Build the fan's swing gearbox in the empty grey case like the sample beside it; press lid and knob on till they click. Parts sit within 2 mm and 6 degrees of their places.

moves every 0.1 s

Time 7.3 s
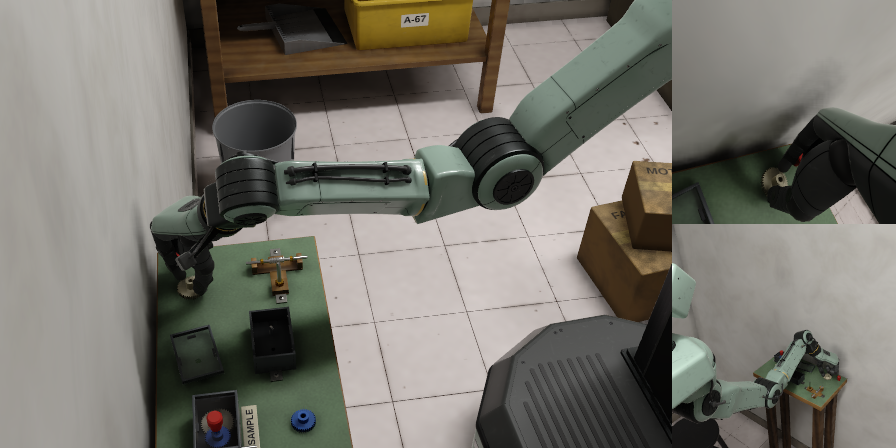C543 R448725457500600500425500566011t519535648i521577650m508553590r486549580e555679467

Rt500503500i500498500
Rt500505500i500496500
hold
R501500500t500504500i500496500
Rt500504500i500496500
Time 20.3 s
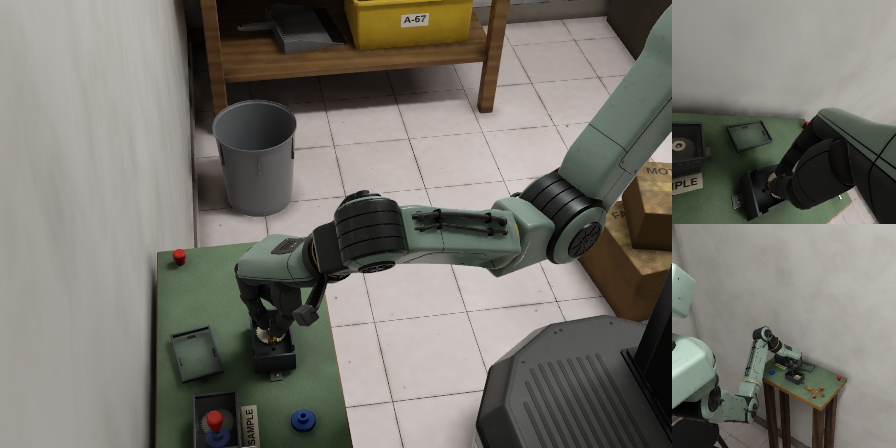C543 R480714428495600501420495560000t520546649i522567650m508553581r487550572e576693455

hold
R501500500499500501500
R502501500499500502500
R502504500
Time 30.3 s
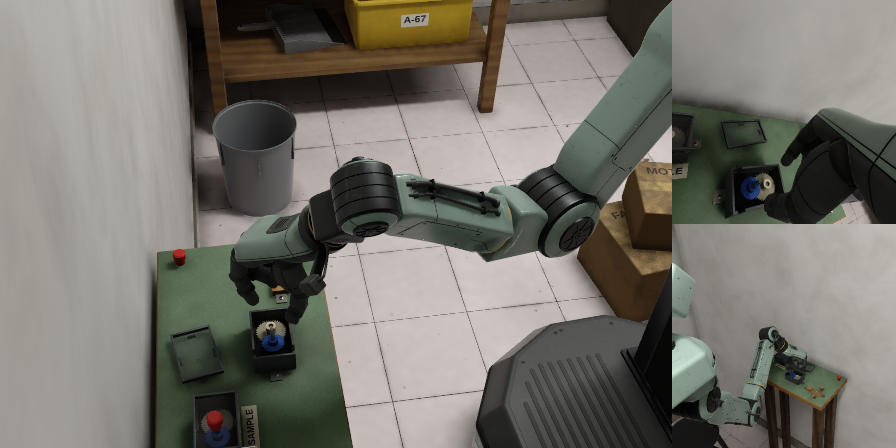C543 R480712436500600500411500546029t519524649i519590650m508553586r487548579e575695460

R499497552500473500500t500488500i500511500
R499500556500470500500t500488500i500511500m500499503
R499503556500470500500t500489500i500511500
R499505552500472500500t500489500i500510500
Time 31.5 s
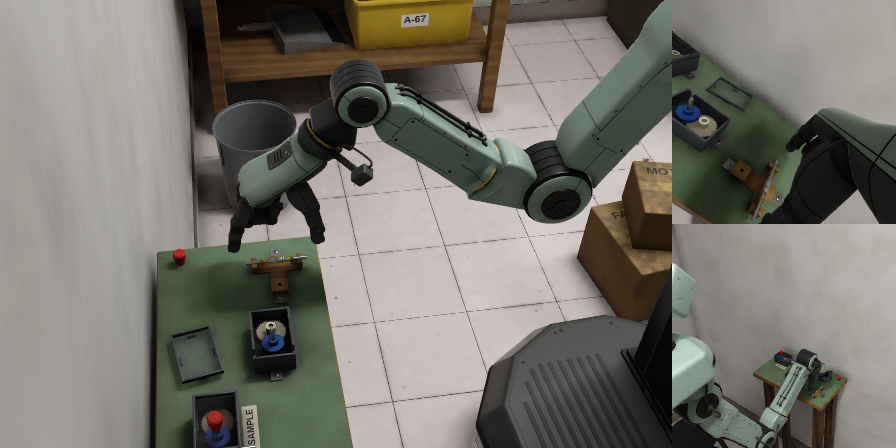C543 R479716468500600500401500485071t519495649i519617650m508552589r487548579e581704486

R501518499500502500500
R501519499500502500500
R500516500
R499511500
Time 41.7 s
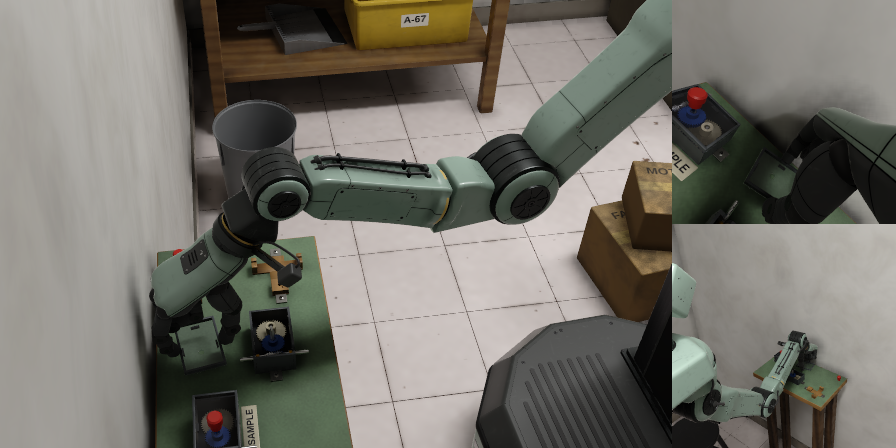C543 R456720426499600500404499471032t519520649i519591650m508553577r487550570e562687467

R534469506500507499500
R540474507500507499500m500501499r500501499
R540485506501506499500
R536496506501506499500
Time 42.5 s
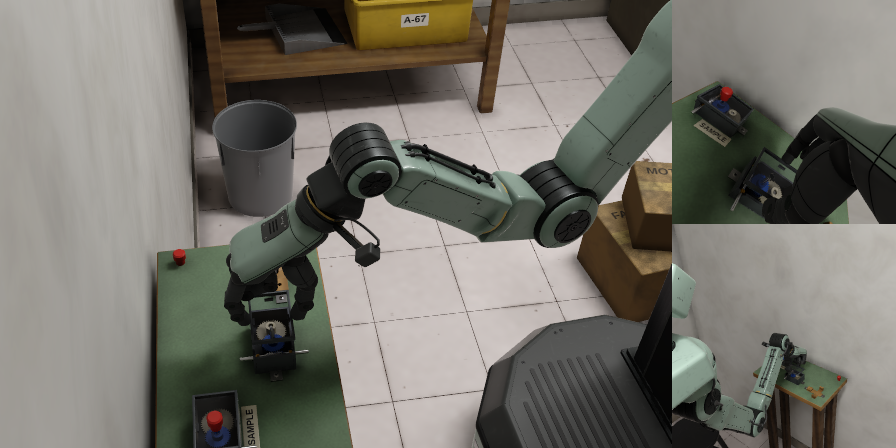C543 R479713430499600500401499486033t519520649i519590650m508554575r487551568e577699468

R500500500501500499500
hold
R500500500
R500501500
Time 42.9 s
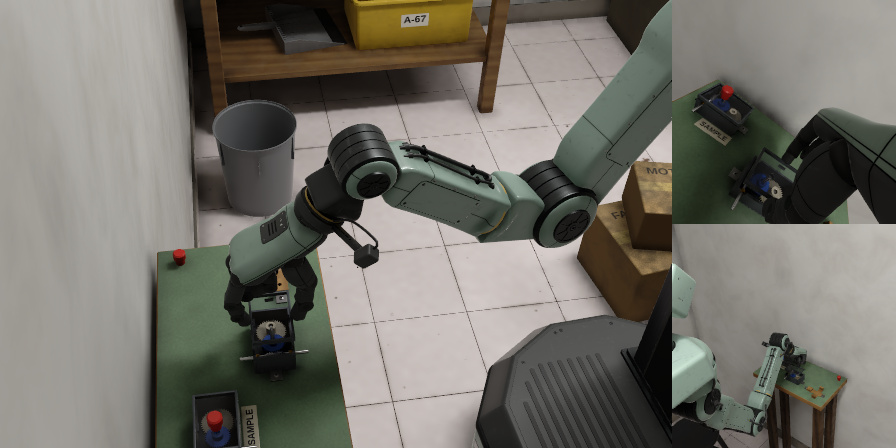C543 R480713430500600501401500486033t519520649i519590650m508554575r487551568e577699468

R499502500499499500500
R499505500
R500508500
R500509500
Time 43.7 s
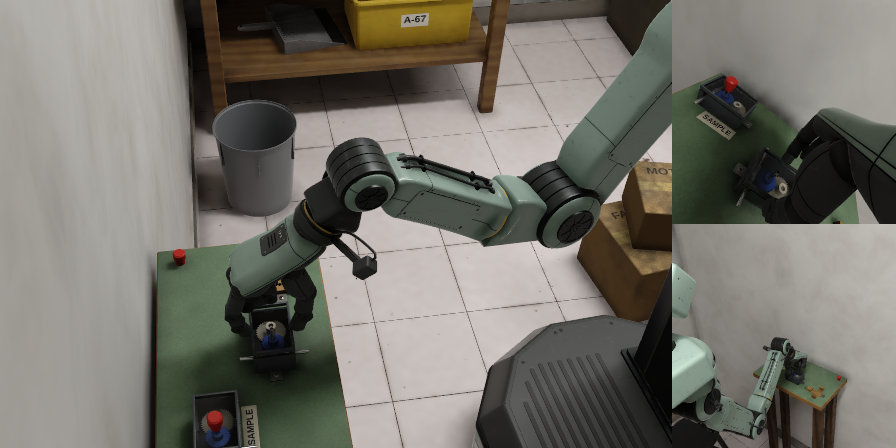C543 R479718430500600500401500485033t519520649i519590650m508554575r487551568e579700469

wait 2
Rt501505499i501495499
Rt500501500i500499500
Rt500499500i500501500
hold
Rt500499500i500501500
Rt500499500i500501500
Rt500496500i500504500
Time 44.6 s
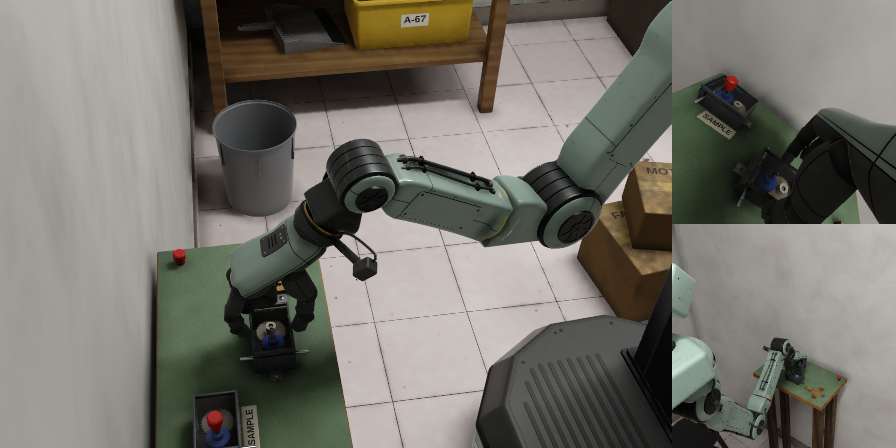C543 R479719430500600500401500485036t519518649i519592650m508554575r487551568e579700469

Rt500496500i500505500m500499506r500498505
Rt500498500m500499507r500499506
Rm500500507r500499506
R500497500t500501500m500500507r500499506
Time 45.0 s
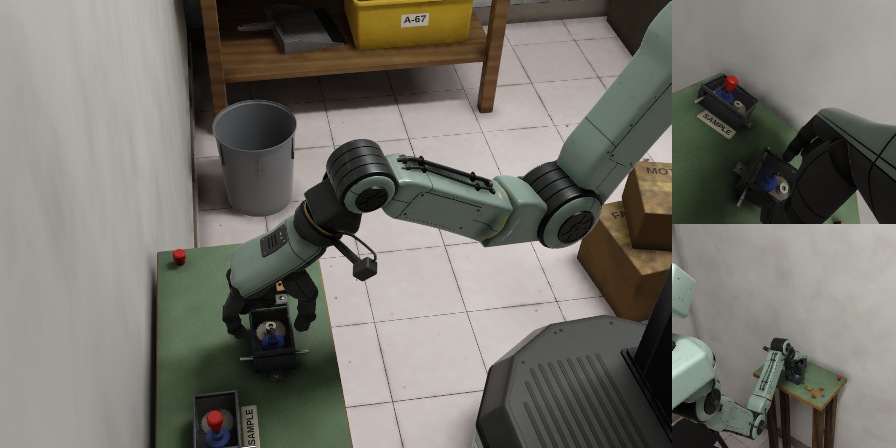C543 R479719430500600500401500485041t519515649i519597650m508553582r487550573e579700469

R500492500m500500506r500499506
R497486500m500499505r500499504
R491480500
R484479499
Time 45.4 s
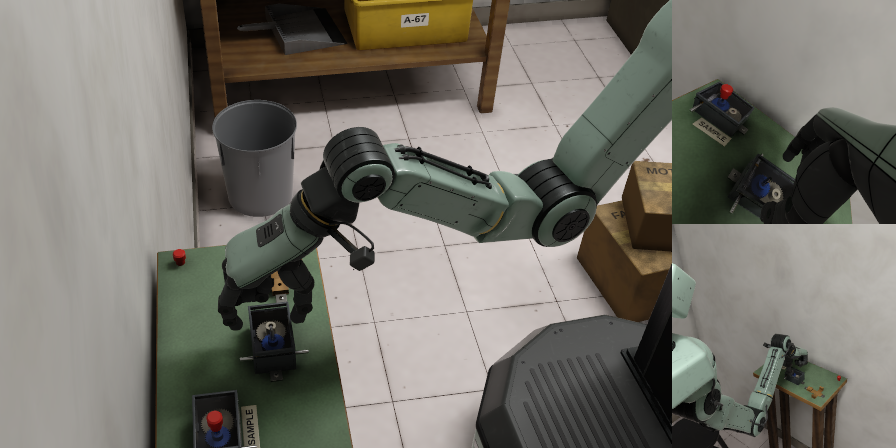C543 R478714430500600500401500485040t519515649i519597650m508552589r487549579e576698468

R479484499r500500501
R479494499
R484508500
R490518500
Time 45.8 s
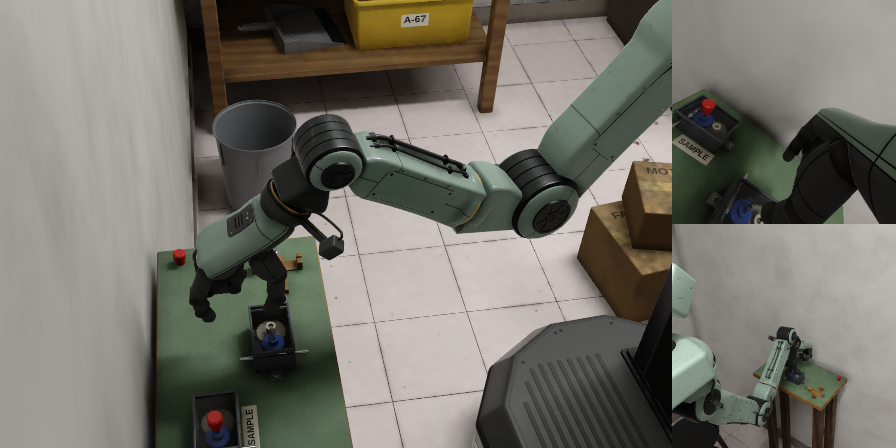C543 R469711430501600500401501485040t519515649i519597650m508552589r487549580e569693467

R495519500
R499515500
R501511500
R500508500
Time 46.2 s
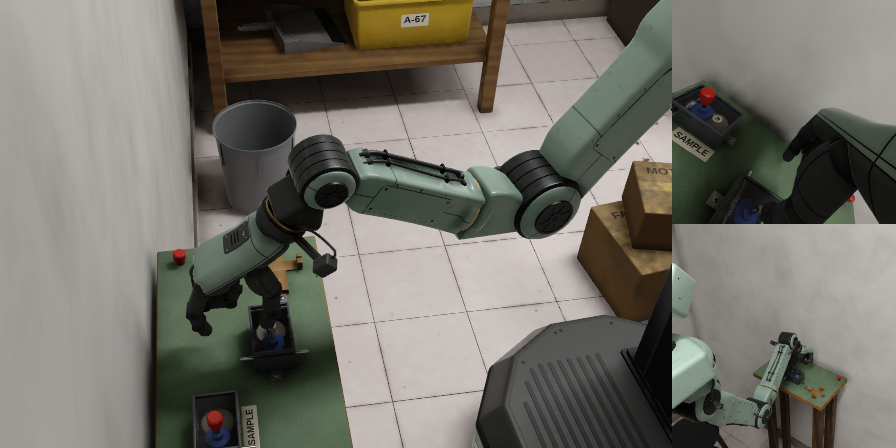C543 R468717430500600500401500485040t519515649i519597650m508552589r487549580e570694468

R500510500
R500514500
R501517500t501501500
R501519500
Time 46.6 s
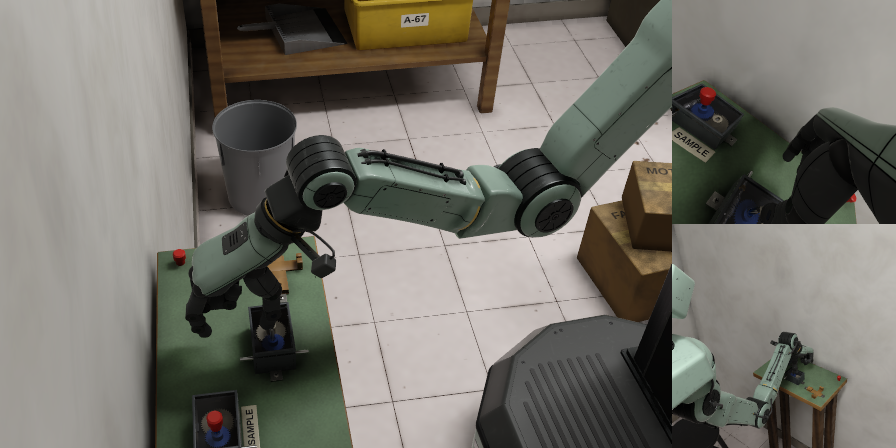C543 R468717430501600499401501485041t519514648i519597650m508552589r487549580e570693468

R501519501t501502501
hold
Rt501502501
hold
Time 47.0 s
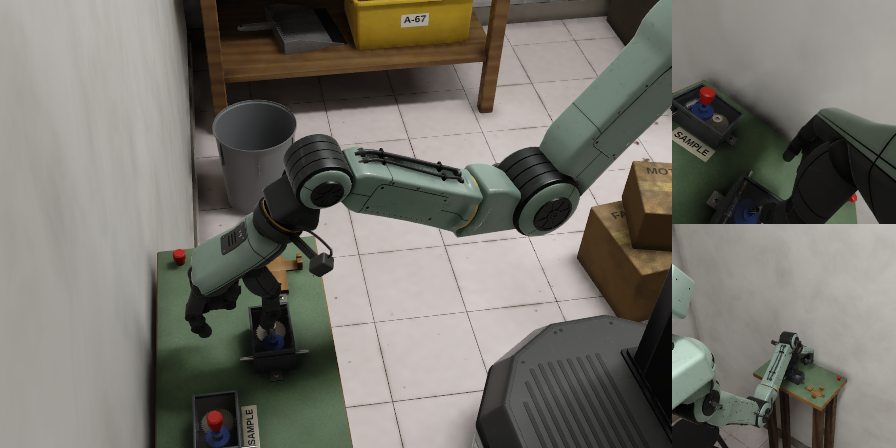C543 R468718430502600499401502485041t519514648i519597650m508552589r487549580e569693468

R502517500t500503501i500497500
R502513500t500507501i500494500
R501508500t500509500i500491500
R501502500t500511500i500490500
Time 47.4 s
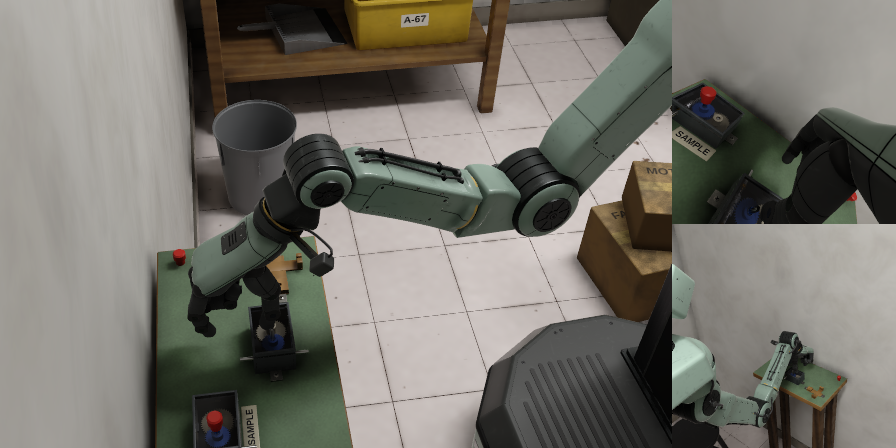C543 R468717430503600500401502485036t519516649i519591650m508552589r487549580e569693468

R500496500t500511500i501489500
R499489500t501511500i501494500
R499484502500502502500t501508500i501495500
R497484507500506501500t501502499i501495499r500500499
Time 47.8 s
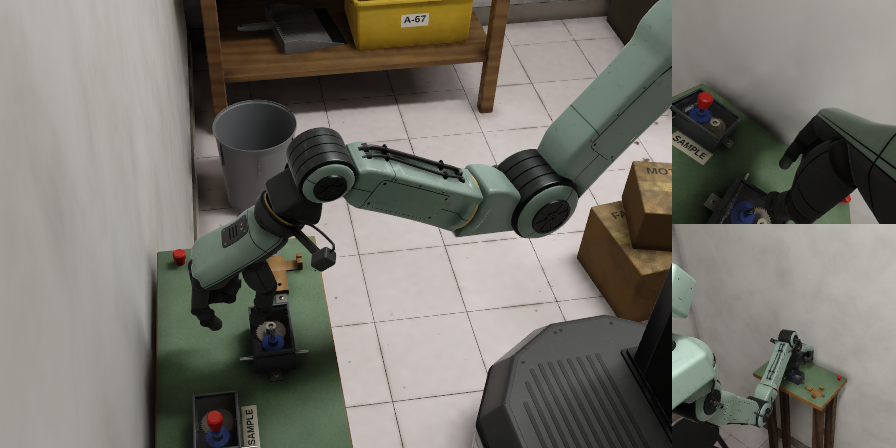C543 R468714430501600500401501485020t519528649i520582650m508552589r487549580e569693467

R492487515500512500500t500499500i500499500r500499500
R484491528500520500500t500502500i499500500r500499500
R478495538501527500500t500502500i500499500r499500500
R475498544501530500500t500501500i500499500r500501500
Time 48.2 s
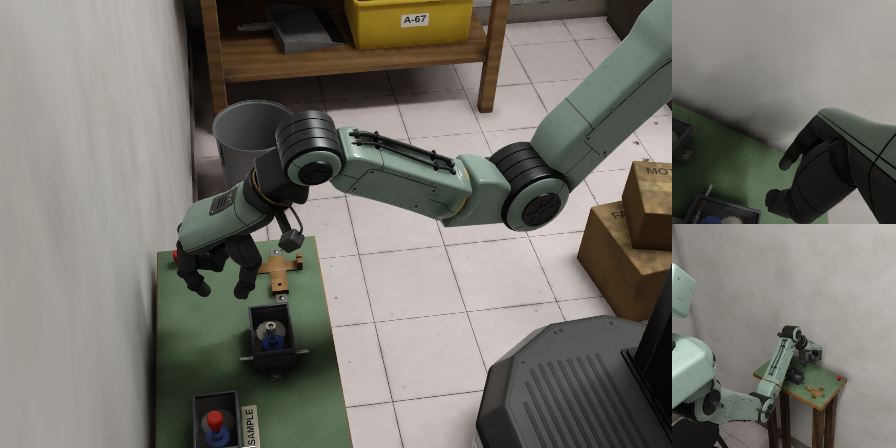C543 R461709441500600500401500514016t520531649i520580650m508552589r486548580e565689468

R473500546500532500500t500501500
R473503547500532500500i500501500
R474505546501531500500t500502500
R477508541501529501500
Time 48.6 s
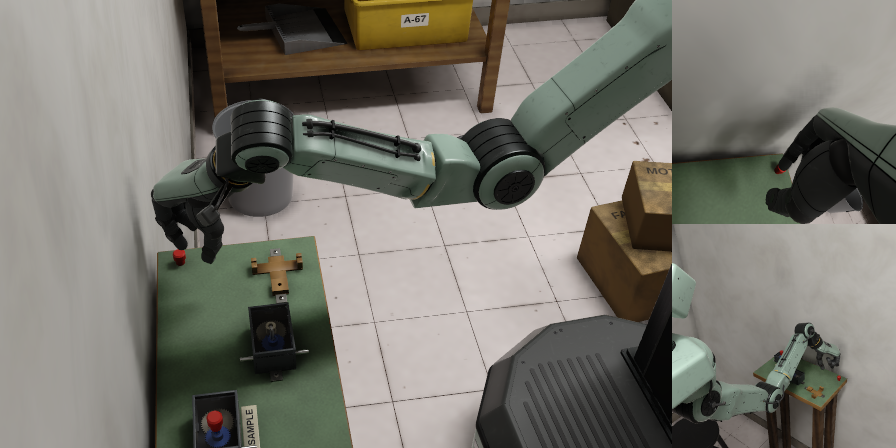C543 R450711462501600499419501558015t520532649i521580650m508552589r487549580e555680470

R481509533501524501500
R488510521501517500500t499500500
R494508512501510500500
R498505504501504501500
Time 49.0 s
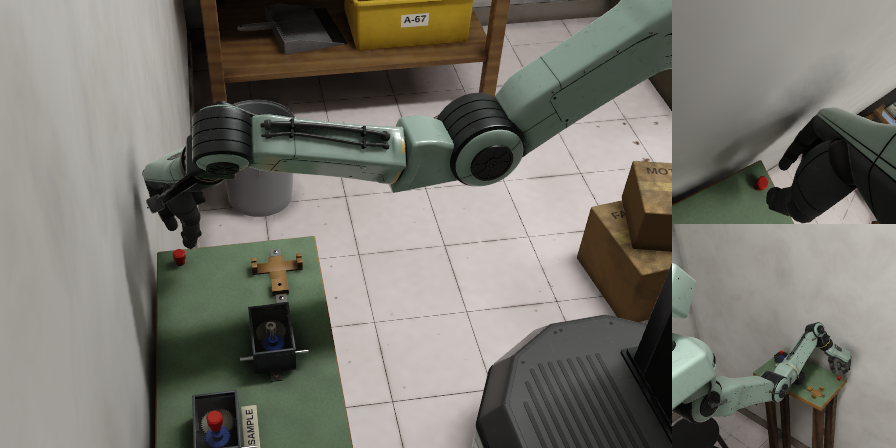C543 R444714472501600500437501578014t520533649i521580650m508552589r487549580e548672471

hold
hold
R500500500
R499502500
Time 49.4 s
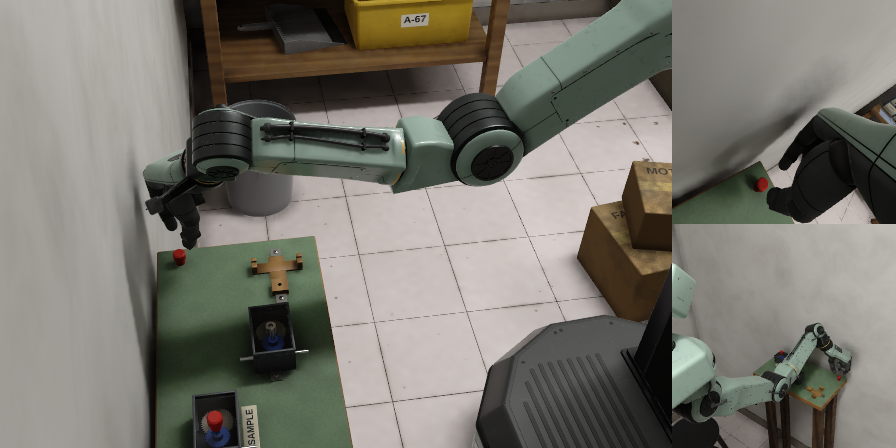C543 R444715472500600500438500578014t519533649i521580650m508552589r487549580e549672471

R497508498
R496514497
R497518497
R498518498
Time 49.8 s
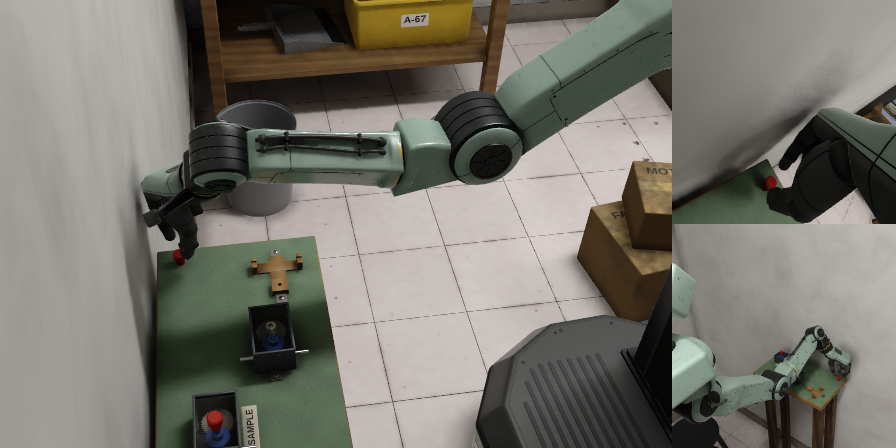C543 R443720471500600500438500578014t519533649i521580650m508552589r487549580e548671471

R499515499
R500509500
R500504500
R500501500
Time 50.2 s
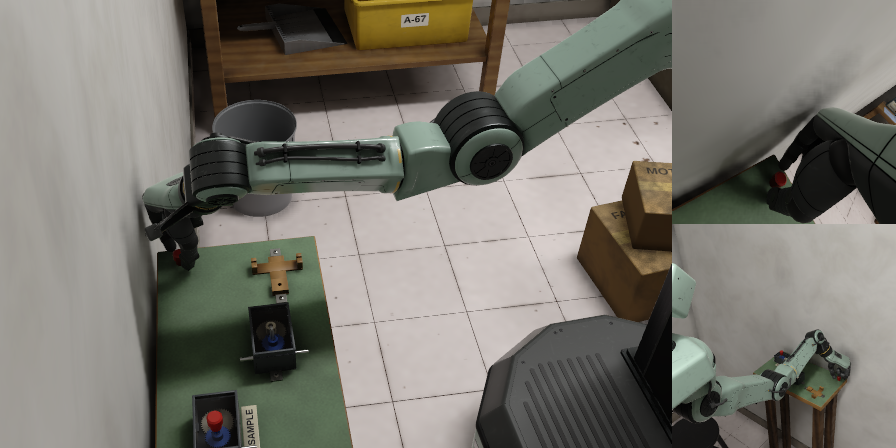C543 R442725471500600500438500578014t519533649i521580650m508552589r487549580e548671470

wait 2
Rt500502500i500498500
Rt500505500i500496500
R501499500i500496500
Rt500504500i500495500
R500500500t500504500i500495500
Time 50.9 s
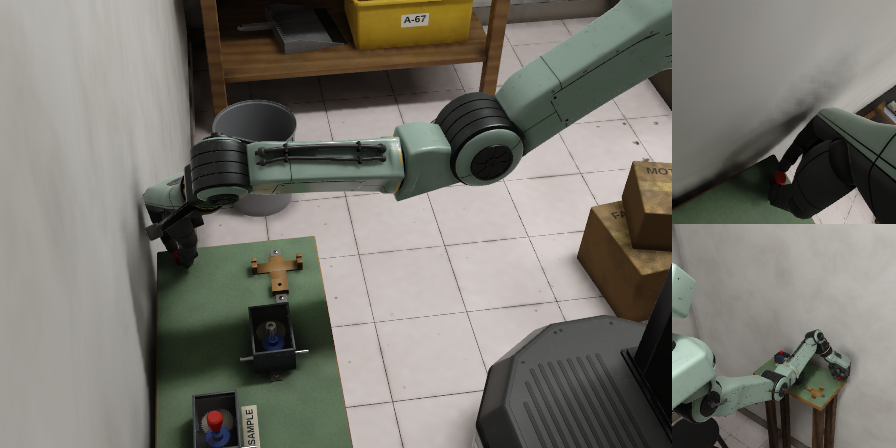C543 R443725471500600500438500578008t519537649i521576650m508552589r487549580e548672470

Rt500504500i500495500
Rt500501500i500499500
Rt501504498i501495498m500500498r500500498
R501498500m500500496r500500496
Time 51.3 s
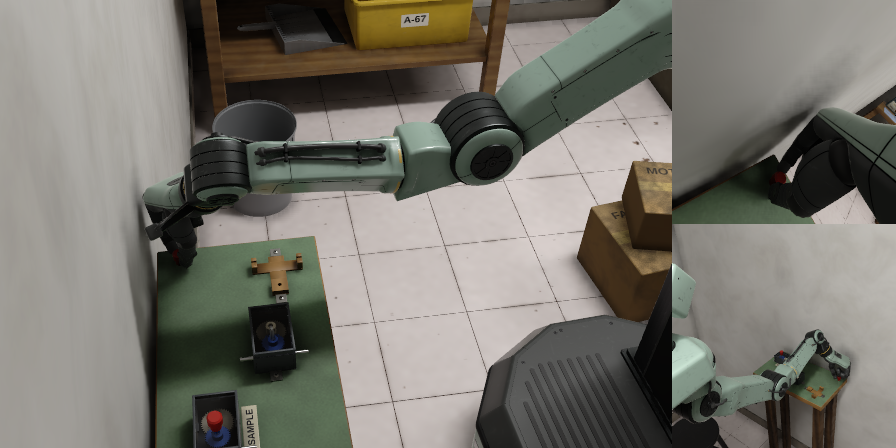C543 R443725471500600500438500578005t520539648i521573650m508552588r487549579e548672470

R502493498t501507499i501494499
R506487493500499500500m500500496r500500496
R514483484500497500500t500506499m500500496r500500497
R522483474500495500500m500500496r500500497
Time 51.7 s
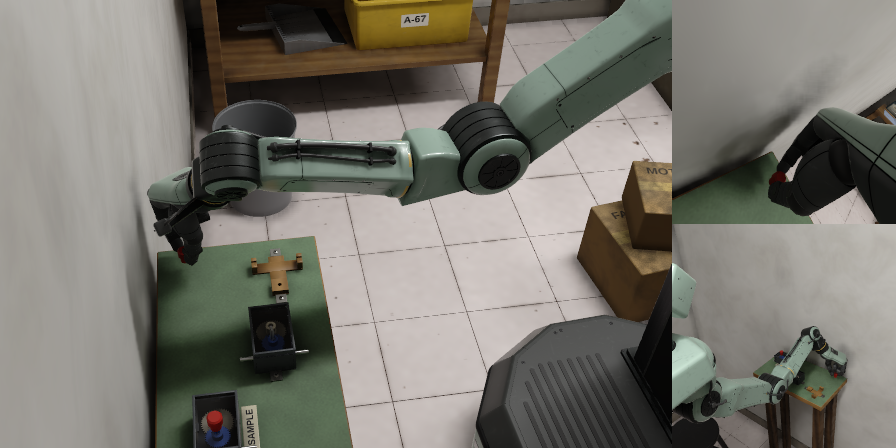C543 R447719466499600500436500577004t520540649i521573651m508553583r487549574e551675469

R529482466500494499500i501494498m500500497r500501497
R534483461500493499500
R535485459500493499500
R536487459500493499500
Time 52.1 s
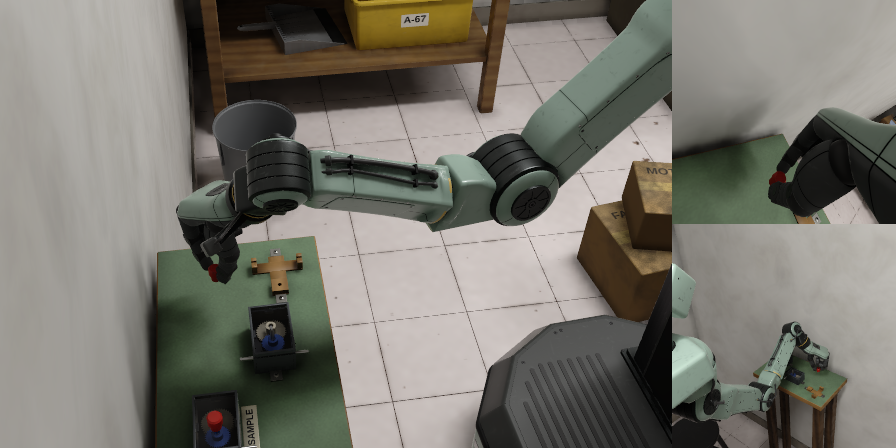C543 R461712449499600500428500570004t520539649i521573650m508553581r487550571e560683463

R536489458500493499500
R535491459500493499500
R533494462500494499500
R528498468500495499500
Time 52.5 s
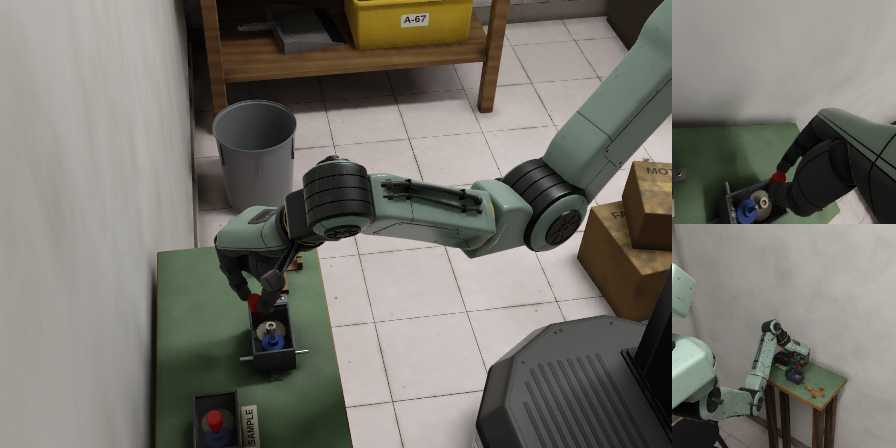C543 R474708434499600500422499563004t520539649i521573650m508553581r487550571e569688456

R518503478500496499500
R510505488
hold
R500501499
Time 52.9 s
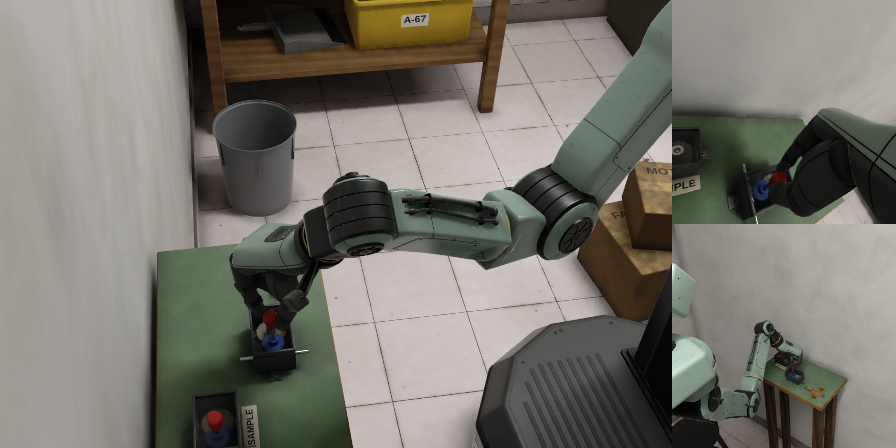C543 R480710428500600500420500560004t520539649i521573650m508553581r487550571e572690454

hold
hold
R501501500
R501502501
R500504500
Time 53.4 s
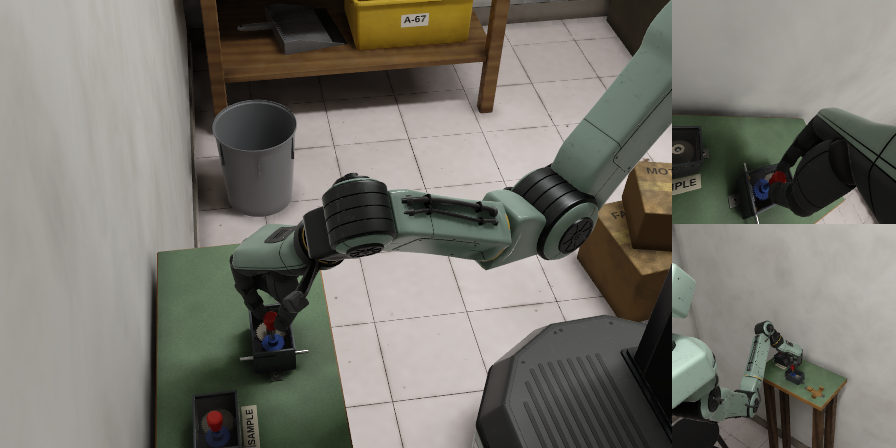C543 R480710428500600500420500560004t520539649i521573650m508553581r487550571e572690454

R500505500
R500506500
R500506500
hold
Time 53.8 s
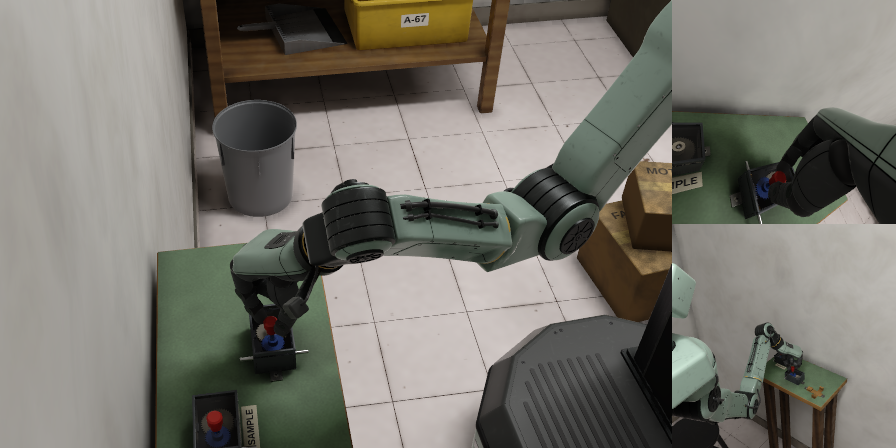C543 R480713428500600500420500560004t520539649i521573650m508553581r487550571e573691455

hold
hold
R501500500502500503500t502515495i502485495r500500501
R501500500503499505500t503529489i505472489
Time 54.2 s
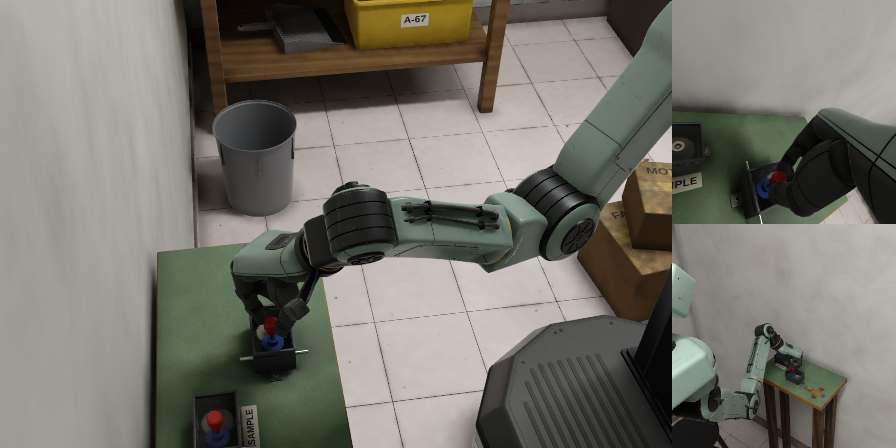C543 R480713428499600501420498560004t520540649i521573650m508553581r487550571e574691455

R501503499502499503500t505541481i508461480m500501498r500501499
R501505499501500501500i506460479m500501497r500501497
R500507500
R500510500t510539481m500500498r500501497
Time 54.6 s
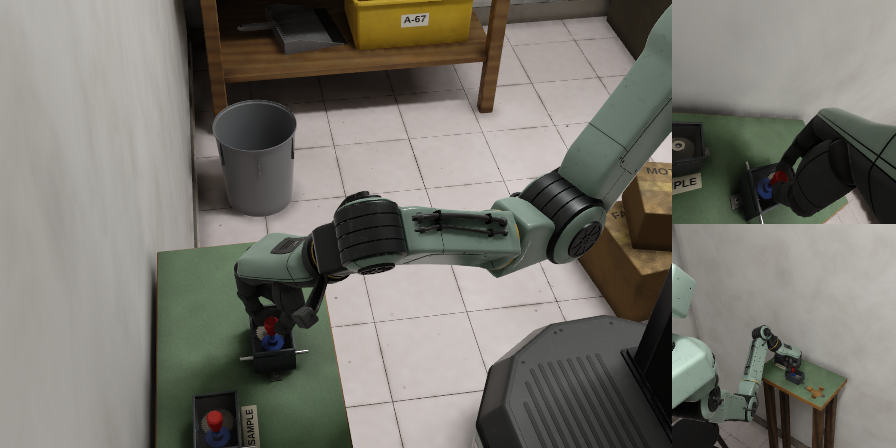C543 R480713428495600503420494560002t517542648i522572650m508554578r487551569e575693455

R500512500m500500498
R500514500
Rt507539481
hold
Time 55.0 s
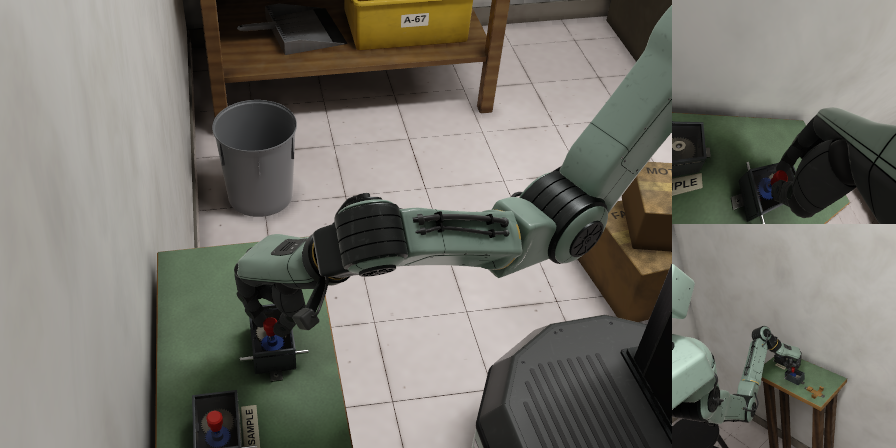C543 R480714428494600503420494560001t517542647i522572650m508554576r487552568e576693455

hold
R501509501
R501505501
R500500501
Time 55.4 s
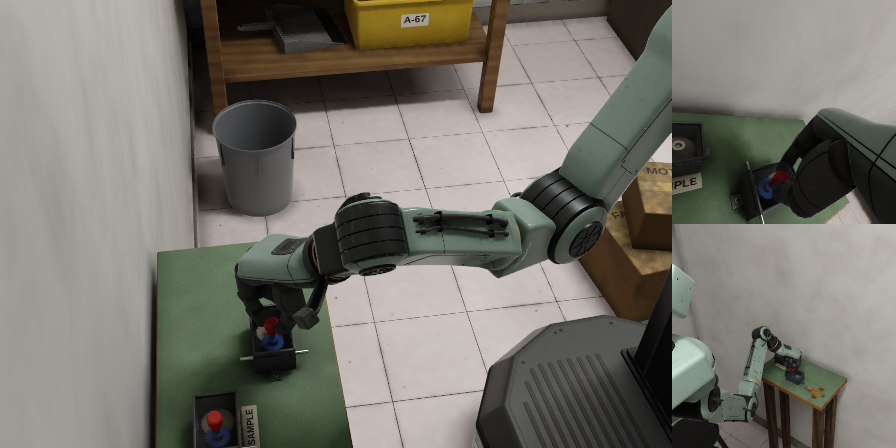C543 R480714428495600503420494560001t516542647i522572650m508554576r487552568e576693455

R500496500
R500496500
hold
hold
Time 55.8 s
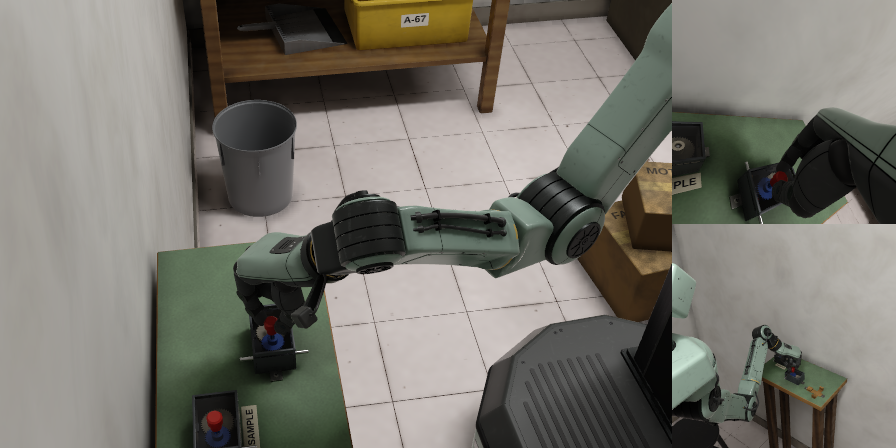C543 R480713428496600503420495560002t516542648i522572650m508554576r487552568e575692454

Rt504521493i503479492
R500499500t499500500i500499500
Rt500499500i500501500
R501500500
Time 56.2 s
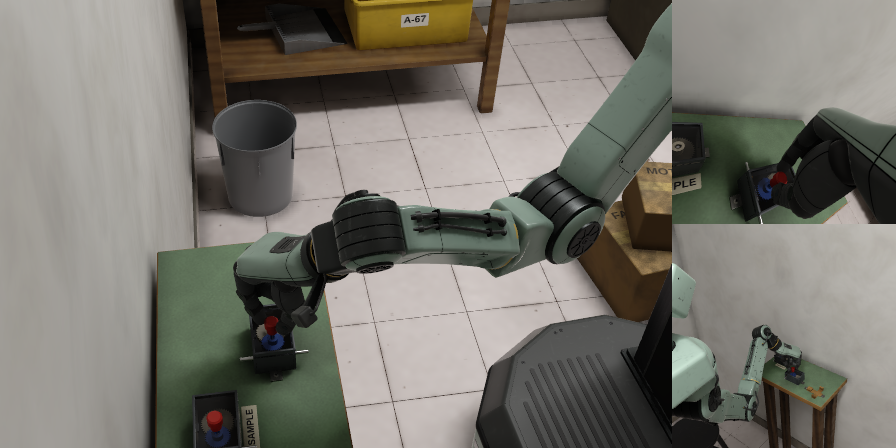C543 R480713428496600503420495560005t516539648i521574651m508554576r487552568e575692454

Rt500500499i500500499
R500501500i500500499
Rt501496500i500504500m500500501r500500501
R500498501t503491500i499509500m500498504r500498505
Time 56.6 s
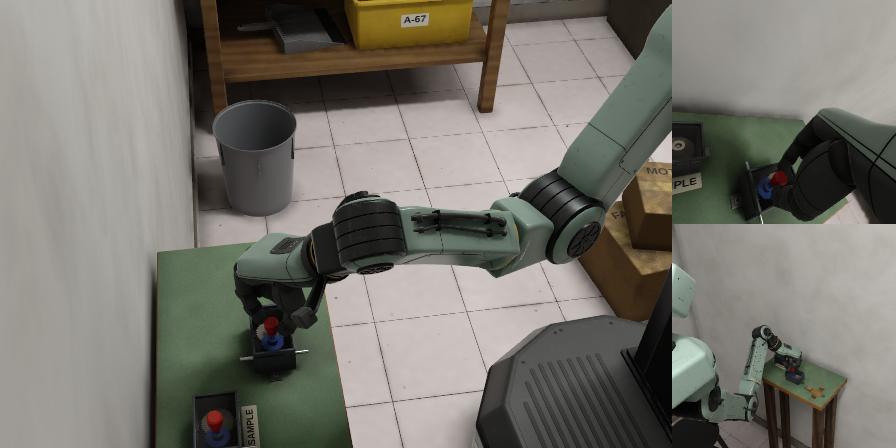C543 R480713428496600503420495560009t516537648i521577650m508553577r487552568e575692454

R501491501t503488501i498511500m500499509r500497508
R503482500501500501500t502489501i498511500m500499509r500497508
R512473501503500504500i499506500m500500508r500499506
R524467502505500507500i500502500m500500503r500500504
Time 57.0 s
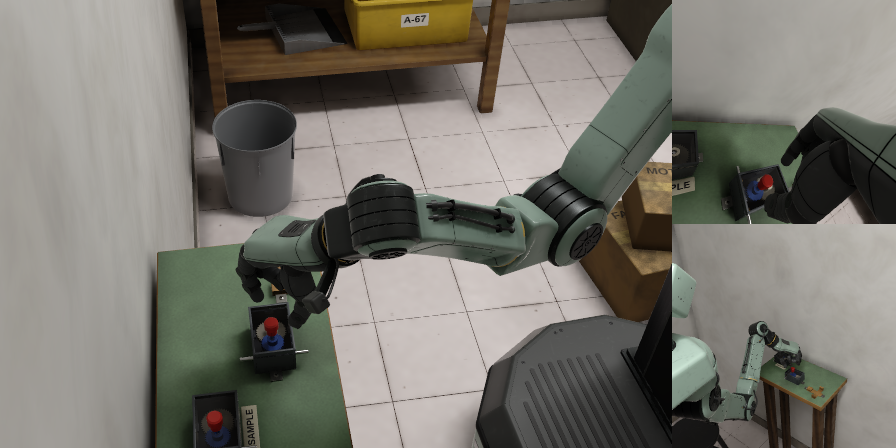C543 R483704428491599506420489559026t519525649i520589650m508552587r487548578e576692453

R534468504507500508500m500501502
R538471504507500508500m500501502
R532481503506501507500r500500501
R522492503504501504500t501500500
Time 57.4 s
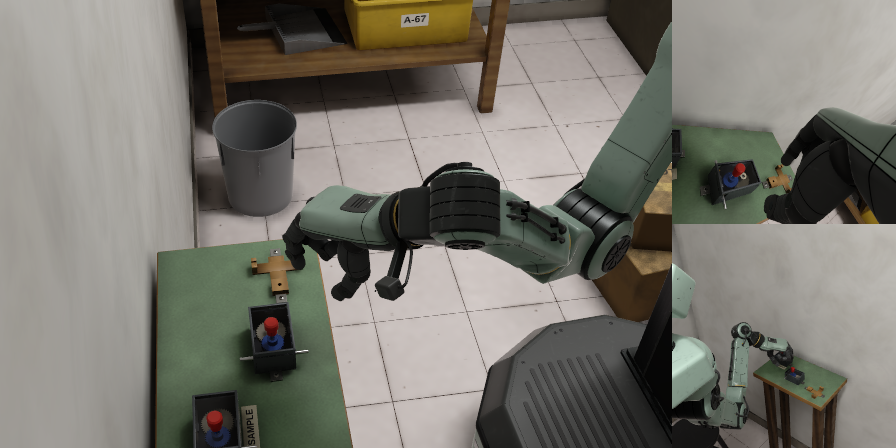C543 R497693430480597514423475558027t519524649i520589650m508553589r487548580e585698452

R510498502502500501500
R502500501501500500500
R500500500
hold
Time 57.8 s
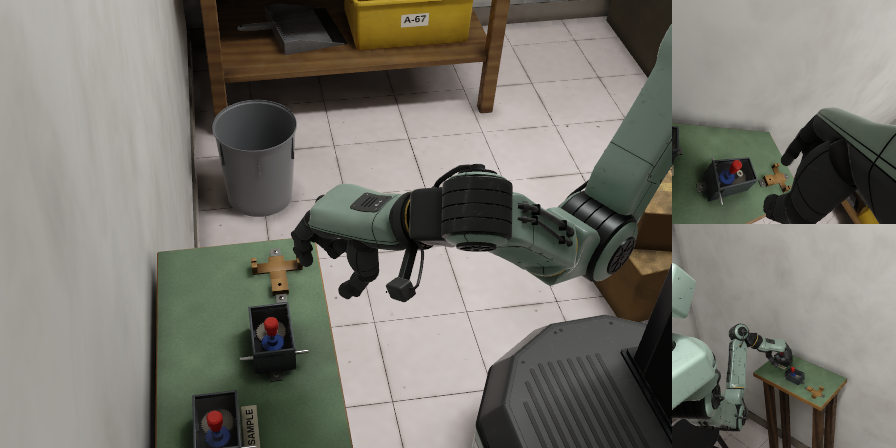C543 R499693430479597516423474558028t520524649i520589650m508553590r487548580e587699452

hold
hold
hold
hold
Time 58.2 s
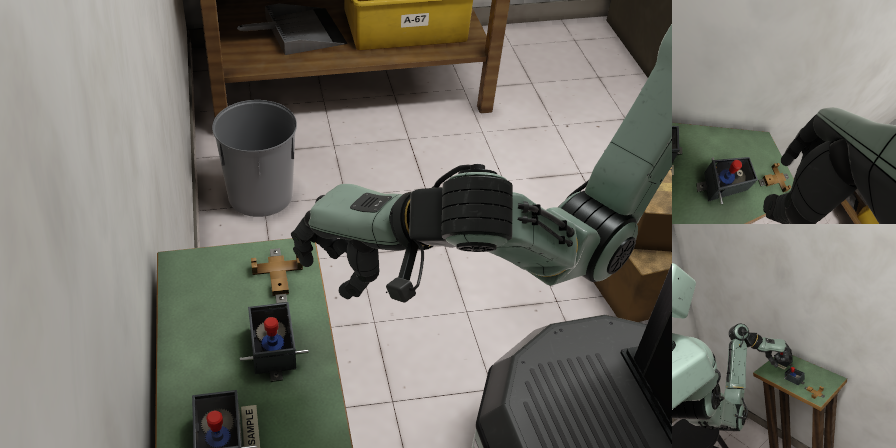C543 R499693430479597516423474558028t520524649i520589650m508553590r487548580e587699452

hold
hold
hold
hold
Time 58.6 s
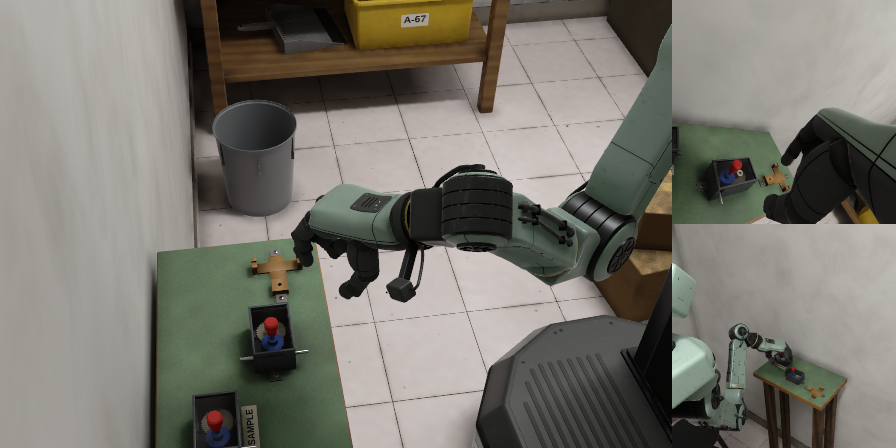C543 R499693430479597516423474558028t520524649i520589650m508553590r487548580e587699452

done
